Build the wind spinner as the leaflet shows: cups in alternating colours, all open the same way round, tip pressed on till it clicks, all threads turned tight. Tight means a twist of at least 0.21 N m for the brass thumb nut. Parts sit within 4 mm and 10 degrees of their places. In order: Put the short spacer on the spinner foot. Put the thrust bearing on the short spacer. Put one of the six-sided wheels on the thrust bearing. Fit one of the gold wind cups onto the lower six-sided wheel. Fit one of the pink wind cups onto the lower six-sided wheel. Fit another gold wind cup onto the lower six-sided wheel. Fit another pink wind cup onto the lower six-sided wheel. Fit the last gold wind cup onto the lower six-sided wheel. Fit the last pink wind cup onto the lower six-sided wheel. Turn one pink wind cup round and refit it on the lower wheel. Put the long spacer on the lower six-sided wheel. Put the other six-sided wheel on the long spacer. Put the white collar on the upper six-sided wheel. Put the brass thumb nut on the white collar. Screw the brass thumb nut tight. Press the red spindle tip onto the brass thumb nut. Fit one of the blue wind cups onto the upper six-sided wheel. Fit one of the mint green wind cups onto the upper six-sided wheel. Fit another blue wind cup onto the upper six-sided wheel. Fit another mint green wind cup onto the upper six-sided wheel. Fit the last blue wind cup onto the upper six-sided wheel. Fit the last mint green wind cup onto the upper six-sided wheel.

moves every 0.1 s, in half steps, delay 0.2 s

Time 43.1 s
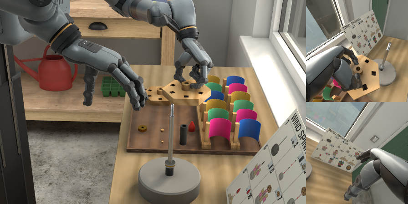C528 R480607457521598494593478471096t517487622i529606623m506607625r482607621e366532451 L526639541471590469419494558011t516474608i525437610m506455564r486458556e478612649

L514460446
L507478473
L501492494
hold
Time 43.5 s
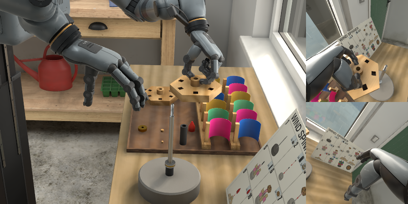C528 R480607457521598494593478471096t517487622i529606623m506607625r482607621e366532451 L530629525471590469419494558011t516474608i525437610m506455564r486458556e489611634

hold
hold
hold
L477500477500502502500
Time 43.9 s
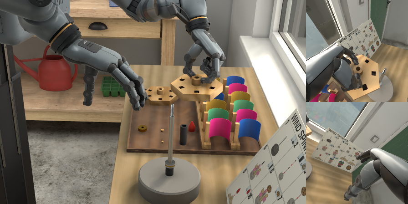C528 R480607457521598494593478471096t517487622i529606623m506607625r482607621e366532451 L530628524471590469419494558011t516474608i525437610m506455564r486458556e489611633

L454500453498502504500t504491495
L443500443498500504500
L443500443
L452502451500500502500
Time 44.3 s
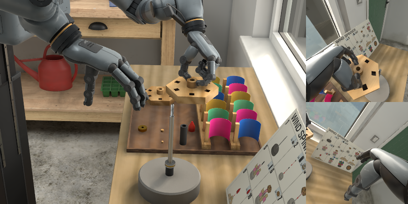C528 R480607457521598494593478471096t517487622i529606623m506607625r482607621e366532451 L525628519469590469419493559011t516473608i525437610m506455564r486458556e489612630

L468504466500500504500
L484508484
L494512497
L498514500498500500500
